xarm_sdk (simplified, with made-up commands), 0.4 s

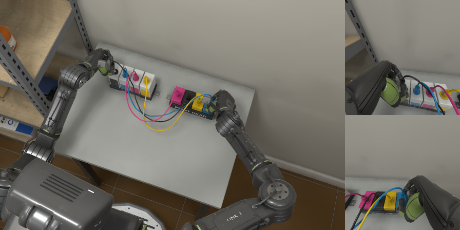R 604 -194 104, 13 52 -84, 96 -28 -2, 4, tips 18 33 106, 18 58 108, 7 45 63, -10 43 56, -22 42 51. L 609 181 140, 28 -46 -84, -89 -45 -5, 4, tips 18 -33 107, 18 -58 108, 7 -45 63, -10 -43 56, -22 -42 51. Base. Camera 15 -237 1378, 36 11 -93, 33 -95 1
right.set_servo_cartesian([603.8, -193.6, 103.9, -178.7, -32.5, 73.1])
right.set_gripper_position(33)
right.move_thumb(18.0, 32.9, 106.5)
right.move_index(18.2, 58.3, 108.0)
right.move_middle(6.7, 45.0, 62.8)
right.move_ring(-9.9, 43.0, 56.1)
right.move_little(-21.9, 41.5, 50.9)
left.set_servo_cartesian([609.3, 181.0, 139.6, -176.7, -32.5, -64.8])
left.set_gripper_position(33)
left.move_thumb(18.2, -32.8, 106.5)
left.move_index(18.2, -58.3, 108.2)
left.move_middle(6.8, -44.7, 62.9)
left.move_ring(-10.0, -43.1, 55.7)
left.move_little(-21.7, -41.5, 50.7)
base.move(0.0, 0.0, 0.0)

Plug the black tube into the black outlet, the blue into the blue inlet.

right.set_servo_cartesian([611.4, -193.2, 87.1, -179.8, -39.4, 74.7])
right.set_gripper_position(0)
right.move_thumb(18.0, 40.9, 101.5)
right.move_index(20.2, 48.3, 102.0)
right.move_middle(6.7, 45.0, 61.8)
right.move_ring(-9.9, 44.0, 55.1)
right.move_little(-21.2, 40.7, 51.7)
left.set_servo_cartesian([612.2, 177.3, 126.2, -178.7, -39.8, -61.7])
left.set_gripper_position(0)
left.move_thumb(18.1, -37.8, 103.1)
left.move_index(20.1, -50.1, 104.2)
left.move_middle(6.8, -44.7, 63.5)
left.move_ring(-10.1, -43.4, 55.5)
left.move_little(-21.3, -41.5, 50.7)
base.move(0.1, 0.0, 0.0)
